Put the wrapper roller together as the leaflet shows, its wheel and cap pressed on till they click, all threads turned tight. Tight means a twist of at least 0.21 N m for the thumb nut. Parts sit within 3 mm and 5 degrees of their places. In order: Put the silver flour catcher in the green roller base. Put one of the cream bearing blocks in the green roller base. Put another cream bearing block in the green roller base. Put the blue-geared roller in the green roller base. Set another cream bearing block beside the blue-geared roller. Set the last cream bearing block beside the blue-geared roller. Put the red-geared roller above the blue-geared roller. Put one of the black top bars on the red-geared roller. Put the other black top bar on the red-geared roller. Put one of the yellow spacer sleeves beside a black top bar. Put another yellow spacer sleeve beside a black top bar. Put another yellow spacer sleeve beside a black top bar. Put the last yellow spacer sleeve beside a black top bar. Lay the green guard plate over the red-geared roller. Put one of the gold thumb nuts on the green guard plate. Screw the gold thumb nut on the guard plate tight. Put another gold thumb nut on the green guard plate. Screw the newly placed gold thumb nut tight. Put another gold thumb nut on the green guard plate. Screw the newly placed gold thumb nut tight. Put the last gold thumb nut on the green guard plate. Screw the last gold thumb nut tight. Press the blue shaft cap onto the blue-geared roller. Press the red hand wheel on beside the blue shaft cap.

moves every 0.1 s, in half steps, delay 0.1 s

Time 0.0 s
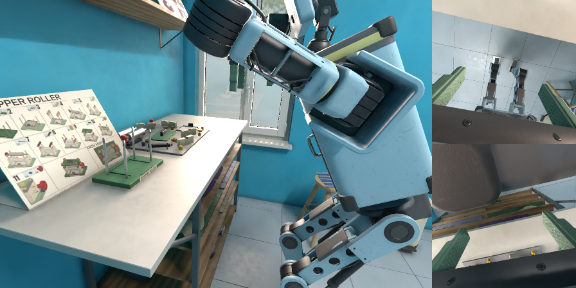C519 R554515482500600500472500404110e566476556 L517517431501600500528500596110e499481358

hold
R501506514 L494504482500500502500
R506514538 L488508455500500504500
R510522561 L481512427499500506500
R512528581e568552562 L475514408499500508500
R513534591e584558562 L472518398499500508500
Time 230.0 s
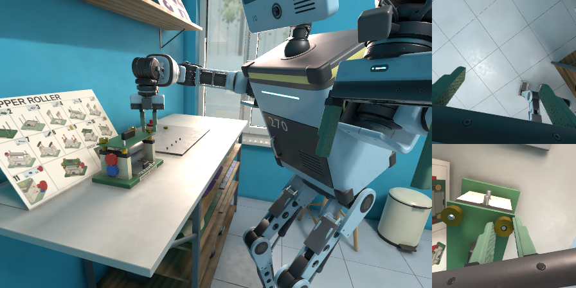C519 R440559449500600501600500509027e466510520 L546529312486598485458508590110e619508294

hold
hold
R500502500500500500510
R500502502500500500507
hold
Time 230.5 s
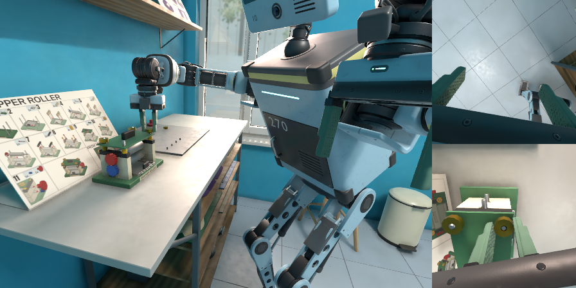C519 R440559449500600501600500498035e466510520 L546529312486598485458508590110e619508294

hold
R500500498500476500500
R500500498500434500500
R500498500500406500500
R500498502500398500500
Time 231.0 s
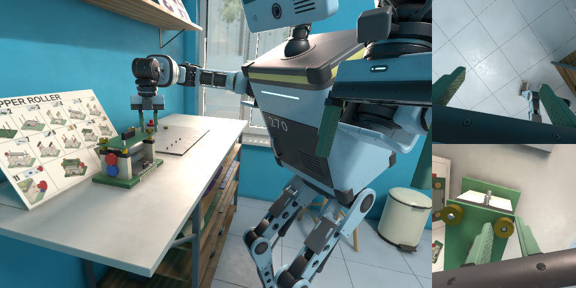C519 R440559449500600501598500521034e466511520 L546529312486598485458508590110e619508294

R500500502500396500500e500500500
R500502500500396500500
R500500500500396500500
R500500500500396500500e500500500
R500500500500396500500
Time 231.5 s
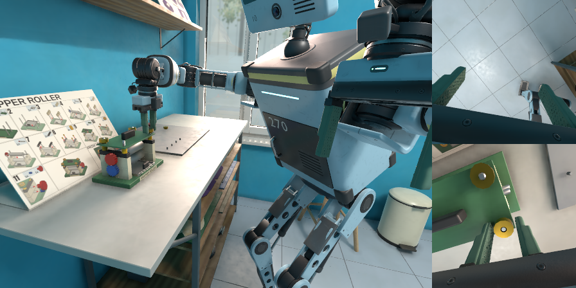C519 R440559449500600501537499593034e466512520 L546529312486598485458508590110e619509294

R500500500500396500500
R500500500500396500500e500500500
R500500500500396500500
R500498500500396500500
R500500500500396500500
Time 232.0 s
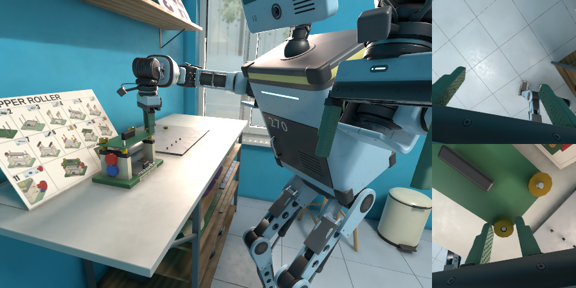C519 R440559449500600501436499576034e466512520 L546529312486598485458508590110e619509294

R500500500500396500500e500494498
R500500500502396500500
R498500500500396500500
R500502500500396498500
R500500500500398500500
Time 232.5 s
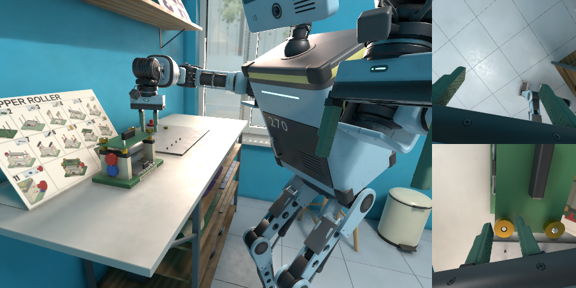C519 R440559449500600501401500488034e466512520 L546529312486598485458508590110e619508294

R500500500500396500500
R500500500500396500500e500496500
R500500500500396500500
R500500500502396500500
R500500500502396500500
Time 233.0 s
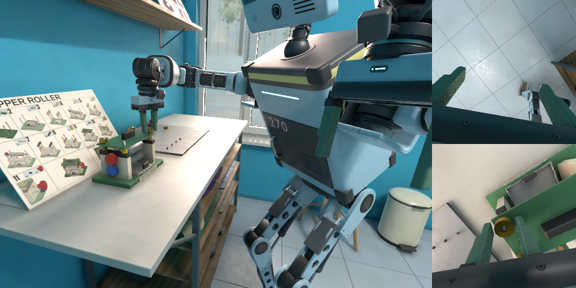C519 R440559449500600501455501411034e466513520 L546529312486598485458508590110e619509294

R500500500500398498500
R500500500500396498500e500498500
R500500500500396500500
R500500500500396500500
R500500500500420500500
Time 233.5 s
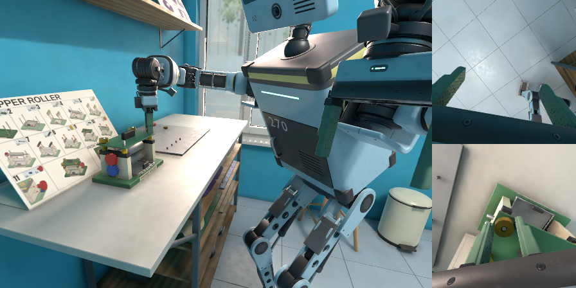C519 R440559449500600501549501413034e466513520 L546529312486598485458508590110e619508294

R500500500500462500500
hold
R500500500
R500500500500500500466
hold
hold
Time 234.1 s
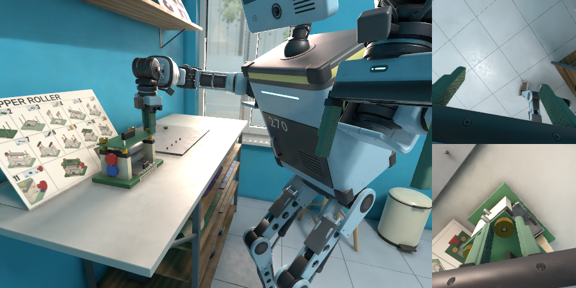C519 R440559449500600501570501429033e466514520 L546529312486598485458508590110e619508294

hold
R500500500500524500500
R500500500500566500500e500490498
R500500500500594500500
R500500500500602500500
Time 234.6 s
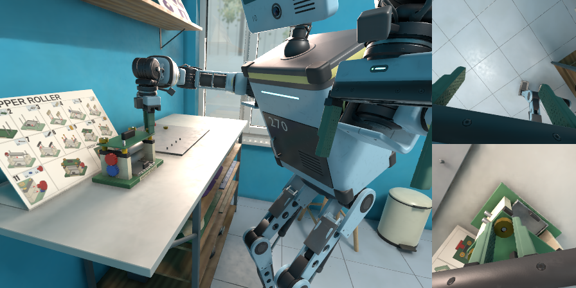C519 R440559449500600501552501415027e466513520 L546529312486598485458508590110e619508294

R498500500500604500500
R498500500500604502500
R498500500500604502500
R500500500500604500500e500496500
R500500500500604500500
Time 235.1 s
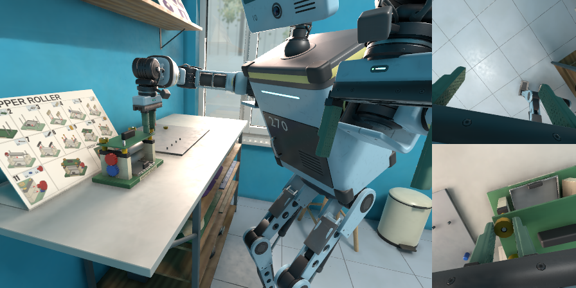C519 R440559449500600501459501409027e466513520 L546529312486598485458508590110e619508294

R500500502500604502500
R500500502500604502500
R500500502500604500500e500492498
R500500502500604500500
R500500502500606502500
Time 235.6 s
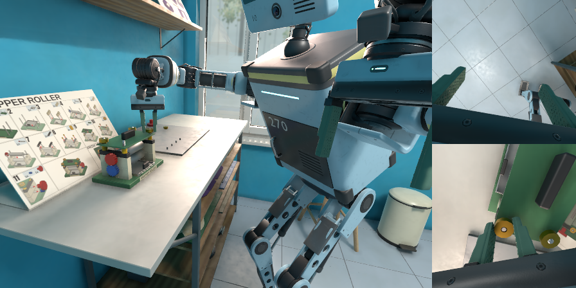C519 R440559449500600501401500483027e466512520 L546529312486598485458508590110e619508294

R500500502500606502500
R500500502500604502500
R500500502500604502500e500496500
R500500502500604502500
R500500502500604502500
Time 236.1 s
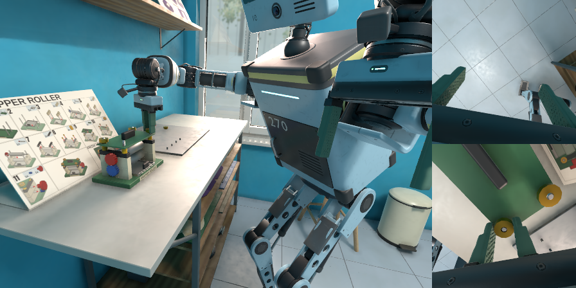C519 R440559449500600501432500573027e466512520 L546529312486598485458508590110e619508294

R500500502500604500500
R500500502500604500500e500492498
R500500500500604500500
R500500500500604500500
R500500500500604500500
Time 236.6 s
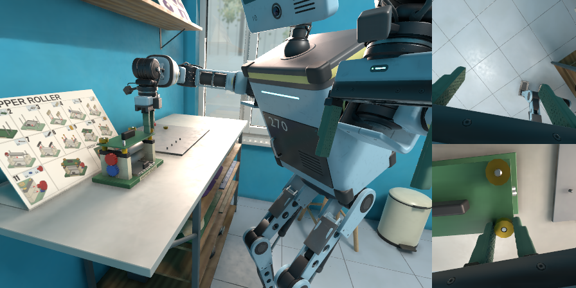C519 R440559449500600501523499597027e466511520 L546529312486598485458508590110e619508294

R500500500500604500500
R500500500500604500500e500494500
R500500500500604500500
R500500500500604500500
R500500500500582500500
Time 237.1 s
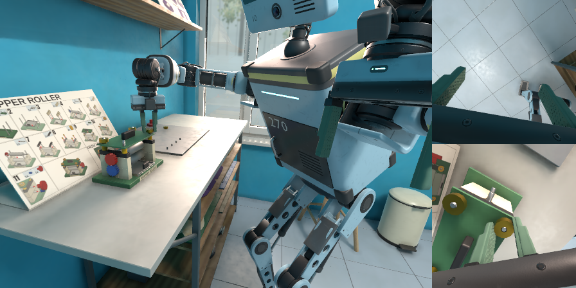C519 R440560449500600501594500535027e466511520 L546529312486598485458508590110e619509294

R500500500500540500500
hold
hold
R500500500500500500510
R500500500500500500507
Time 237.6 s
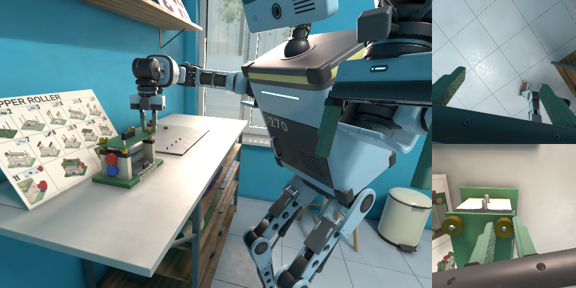C519 R440560449500600501600500499027e466511520 L546529312486598485458508590110e619509294

hold
hold
R500500500500492500500
R500500500500456500500
R500500500500418500500e500494498
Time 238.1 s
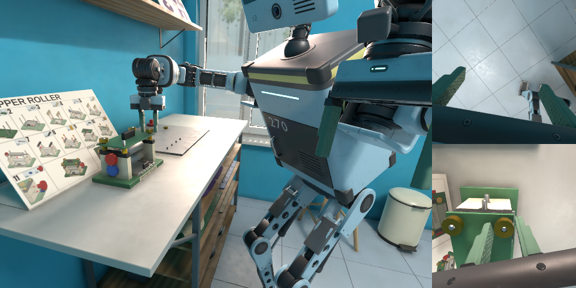C519 R440560449500600501600500501034e466511520 L546529312486598485458508590110e619509294

R500500500500400500500
R500500500500396500500
R500500500500396500500
R500500500500396500500
R500500500500396500500
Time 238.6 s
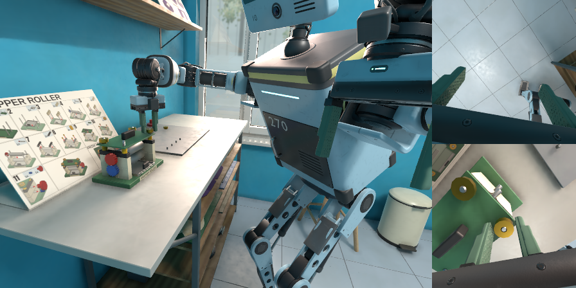C519 R440559449500600501562499578034e466512520 L546529312486598485458508590110e619508294

R500500500500396500500e500496500
R500500500500396500500
R500500500500396500500
R500500500500396500500
R500500500500396500500
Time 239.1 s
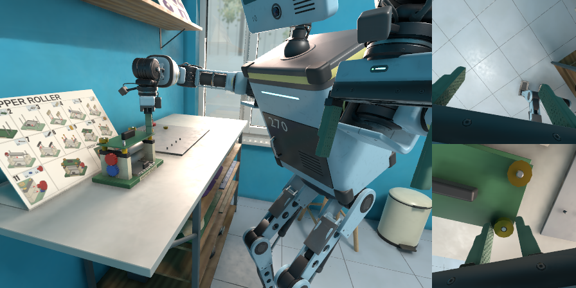C519 R440559449500600501469499595034e466512520 L546529312486598485458508590110e619509294

R500500500500396500500e500494498
R500500500500396500500
R500498500500396500500
R500502500500396500500
R498500500500398500500
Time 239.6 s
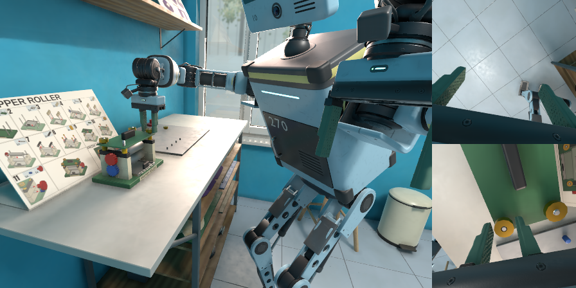C519 R440559449500600501404500527034e466512520 L546529312486598485458508590110e619508294

R500500500502396500500
R500500500500396500500e500496500
R500500500500396500500
R500500502500396500500
R500500500500396500500
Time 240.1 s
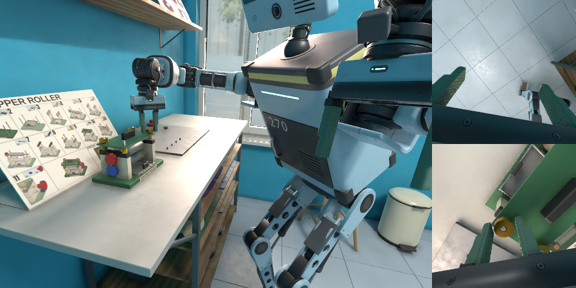C519 R440560449500600501424500435034e466513520 L546529312486598485458508590110e619509294

R500500500502396500500
R500500500502396500500e500498500
R500500500500396498500
R500500500500396498500
R500500500500396500500
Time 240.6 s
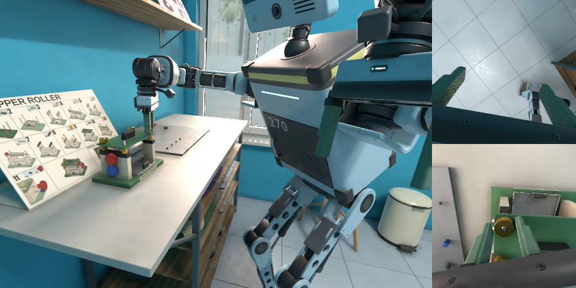C519 R440559449500600501511501401034e466513520 L546529312486598485458508590110e619508294

R500500500500404500500e500496500
R500500500500440500500
R500500500500478500500
R500500500
R500500500500500500466
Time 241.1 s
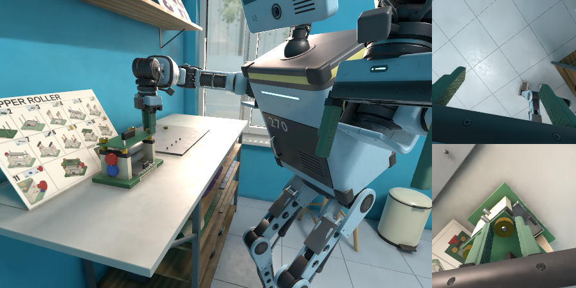C519 R440559449500600501570501429034e466513520 L546529312486598485458508590110e619509294

hold
hold
hold
R500500500502508500500
R500500500500544500500
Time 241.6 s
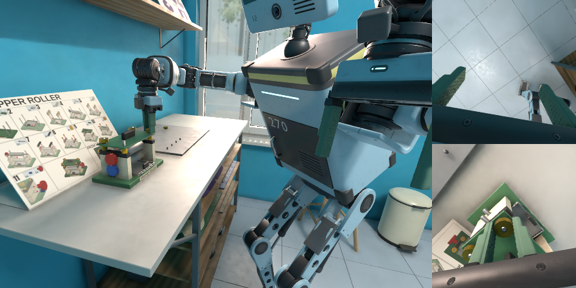C519 R440559449500600501570500429027e466513520 L546529312486598485458508590110e619509294

R500500500500584500500
R500500500500600500500
R498500500500604502500
R498500500500604502500e500492498
R498500500500604500500
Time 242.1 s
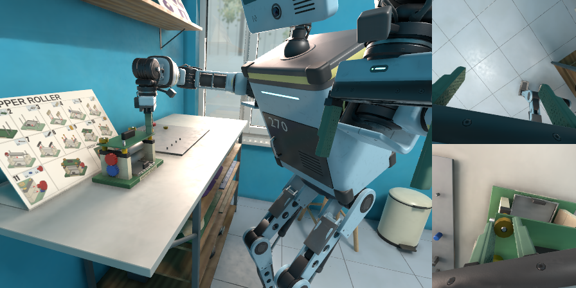C519 R440560449500600501507501400027e466514520 L546529312486598485458508590110e619509294

R498500500500604500500
R500500500500604500500
R500500502500604500500
R500500502500604500500e500496500
R500500502500604500500
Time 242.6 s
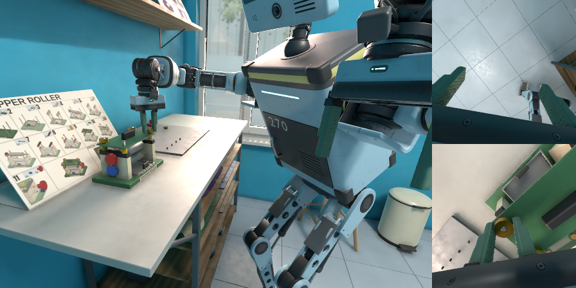C519 R440560449500600501421501439027e466513520 L546529312486598485458508590110e619508294

R500500502500604500500
R500500502500604500500
R500500502500604500500e500492498
R500500502500604500500
R500500502500604500500
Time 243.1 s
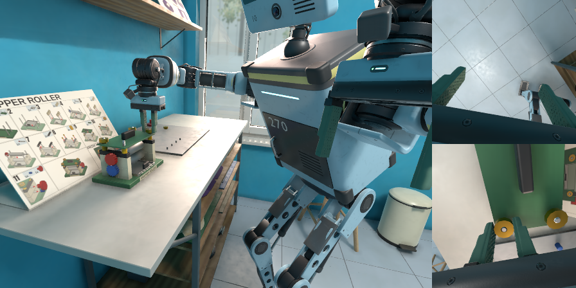C519 R440560449500600501405500532027e466512520 L546529312486598485458508590110e619508294

R500500502500604500500
R500500502500604500500
R500500502500604500500e500492498
R500500502500604500500
R500500502500606500500
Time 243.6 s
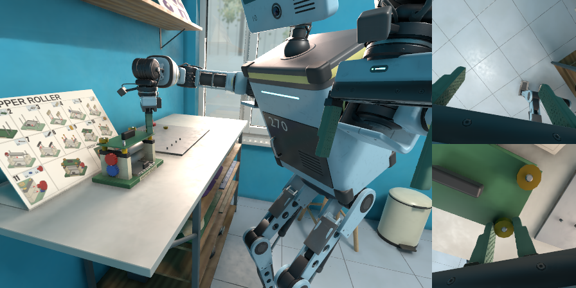C519 R440560449500600501474499597027e466512520 L546529312486598485458508590110e619508294

R500500502500604500500
R500500500500604500500
R500500500500604500500
R500500500500604500500e500494500
R500500500500604500500
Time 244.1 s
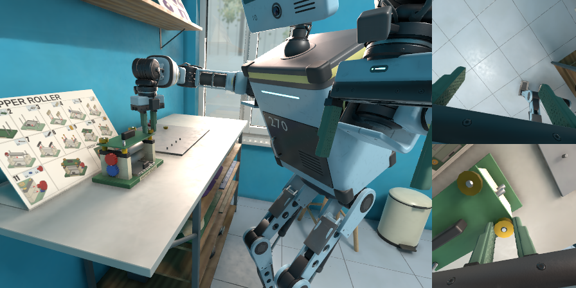C519 R440560449500600501566499575027e466512520 L546529312486598485458508590110e619508294

R500500500500604500500
R500500500500598500500
R500500500500560500500
R500500500500522500500
hold
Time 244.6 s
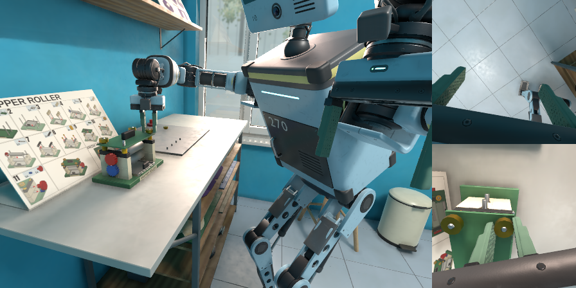C519 R440560449500600501600500501027e466512520 L546529312486598485458508590110e619508294

hold
R500500500500498500510
R500500500500498500507
hold
hold
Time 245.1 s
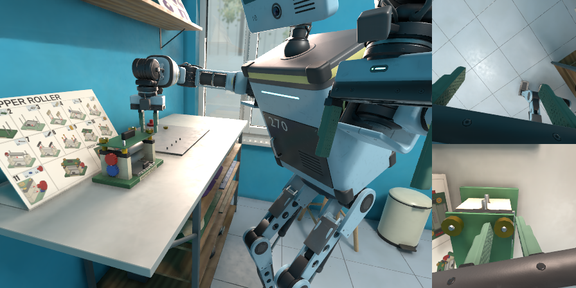C519 R440560449500600501600500499034e466512520 L546529312486598485458508590110e619508294

R500500500500494500500
R500500500500458500500e500492498
R500500500500418500500
R500500500500398500500
R500500500500396500500
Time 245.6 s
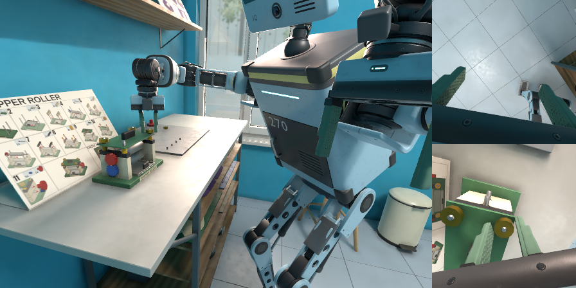C519 R440560449500600501595500530034e466511520 L546529312486598485458508590110e619508294

R500500500500396500500
R500500500500396500500
R500500500500396500500e500496500
R500500500500396500500
R500500500500396500500
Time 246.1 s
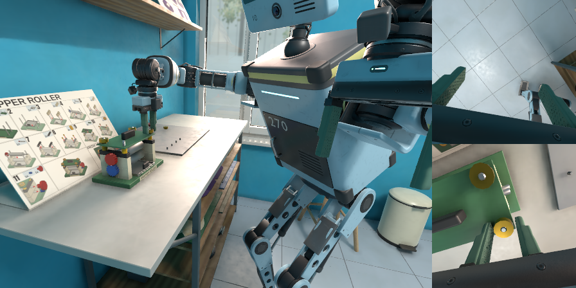C519 R440560449500600501528499596034e466512520 L546529312486598485458508590110e619508294

R500500500500396500500
R500500500500396500500
R500500500500396500500e500498500
R500500500500396500500
R500498500500396500500
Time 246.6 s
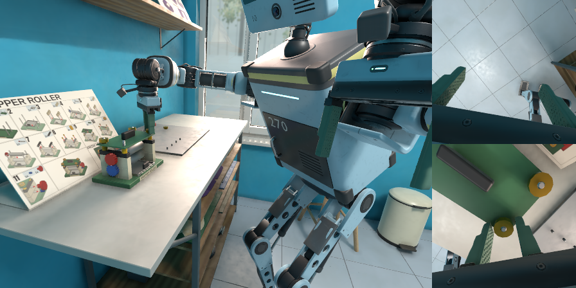C519 R440560449500600501435499576034e466512520 L546529312486598485458508590110e619509294

R500500500500396500500
R500500500500396500500e500494498
R500500500500396500500
R500500500500396500500
R500502500500396500500
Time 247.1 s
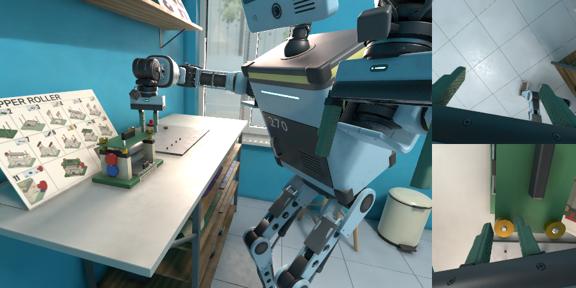C519 R440560449500600501401500489034e466512520 L546529312486598485458508590110e619508294

R498500500500398500500
R500500500502396498500
R500500500502396498500e500494500
R500500500500396500500
R500500500500396500500
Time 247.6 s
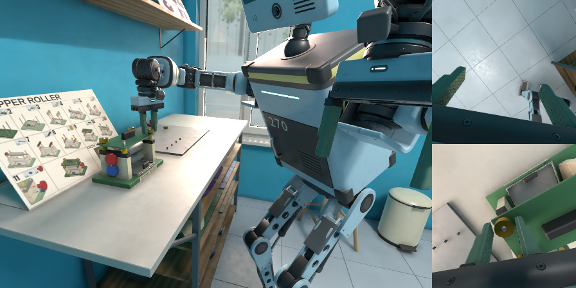C519 R440560449500600501454501411034e466513520 L546529312486598485458508590110e619508294

R500500500500396500500
R500500500500396500500
R500500500500396500500
R500500500500404500500e500496500
R500500500502440500500
